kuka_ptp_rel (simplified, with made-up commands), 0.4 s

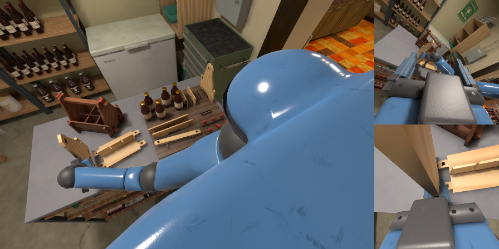R joints -42 32 58 -32 -68 61, 615 116 123, 59 -12 -80, -21 -98 -1, 16. L joints 80 -6 143 100 -109 -10, 313 344 443, 86 -50 -13, -36 -76 53, 94. Torso joints 826. Base. Camera 79 -49 878, 37 -39 -84, -72 -69 0

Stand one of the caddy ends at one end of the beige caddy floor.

R: PTP_REL {A1 -0.95, A2 3.64, A3 -13.33, A4 -2.79, A5 6.96, A6 6.37}
R: GRIP(0.0)
L: PTP_REL {A1 0.04, A2 0.03, A3 -0.07, A4 0.03, A5 -0.02, A6 -0.01}
